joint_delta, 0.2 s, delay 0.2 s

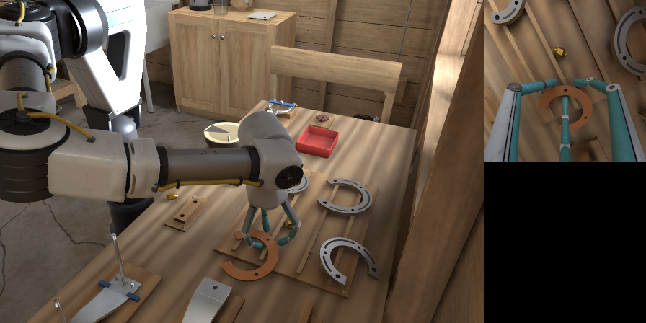R joints 82 44 -97 93 -88 69 -78, 516 -101 22, -2 21 -98, 58 -80 -18, 40, tips 0 -26 200, 22 13 199, -23 13 200. Torso joints 399. Camera 754 -690 630, -39 75 -54, 89 46 1

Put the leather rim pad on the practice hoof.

R500499500500500500501486t500509499i493496500m508496499
